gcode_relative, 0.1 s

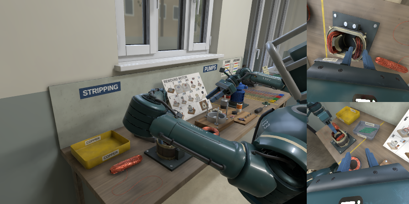R 458 -215 222, 46 65 -61, 82 -57 0, 44. L 483 111 100, -1 -17 -98, 1 98 -17, 30. Base. Camera -12 642 521, 69 -65 -32, -69 -73 0

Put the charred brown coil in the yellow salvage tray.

T2 G91 G1 X0.0 Y0.0 Z0.0 A0.0 B0.0 C0.0 S0.0
